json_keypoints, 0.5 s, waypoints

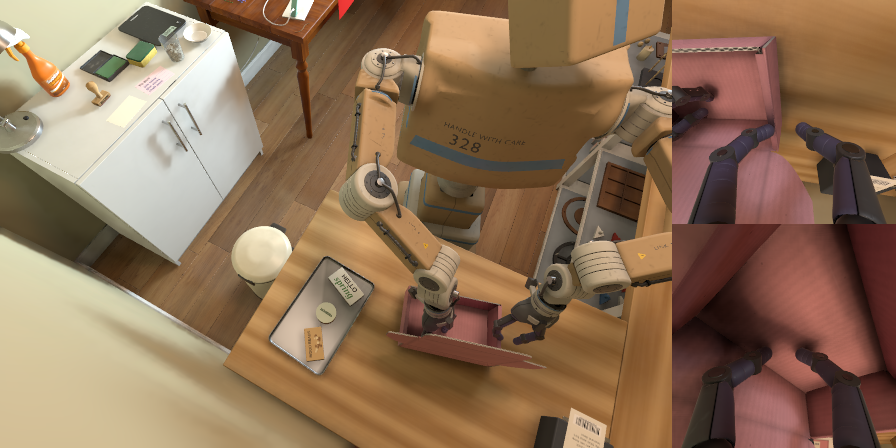R 487 -19 779, 22 27 -94, -77 64 0, 26, tips 0 -22 146, 0 21 146. L 473 131 844, 35 -9 -93, 1 100 -9, 24, tips 0 22 146, 0 -19 146. Base. Camera 671 -244 1723, -42 -10 -90, -21 98 -1
{"right": {"points": [460.2, -51.2, 891.6, 504.8, -33.8, 779.2, 469.0, -4.2, 779.1], "thumb": [0.0, -21.9, 145.9], "index": [0.0, 21.2, 146.2]}, "left": {"points": [431.3, 141.1, 956.3, 473.0, 152.7, 842.2, 472.6, 108.8, 846.1], "thumb": [0.0, 21.7, 146.0], "index": [0.0, -18.9, 145.6]}, "base": [0.0, 0.0, 0.000]}

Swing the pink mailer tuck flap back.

{"right": {"points": [442.4, -80.9, 955.3, 481.9, -54.9, 843.8, 460.0, -31.9, 846.0], "thumb": [0.0, -16.3, 144.5], "index": [0.0, 14.2, 144.3]}, "left": {"points": [432.5, 141.3, 951.4, 473.3, 160.4, 836.9, 473.0, 106.1, 840.7], "thumb": [0.0, 21.9, 146.1], "index": [0.0, -29.2, 151.0]}}
